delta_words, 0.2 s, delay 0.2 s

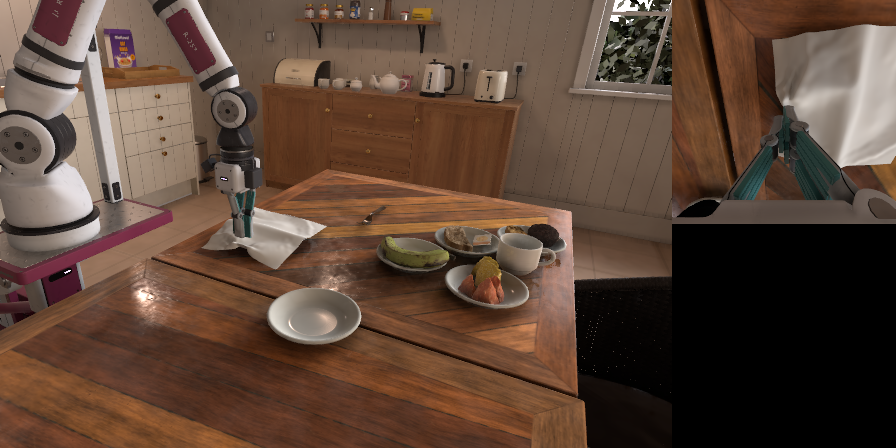R -184 366 816, 0 100 1, 44 -1 90, 0. Camera 422, 1 39 92, 100 -4 0

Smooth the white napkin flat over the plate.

R left 1 down 5 tipaway 0
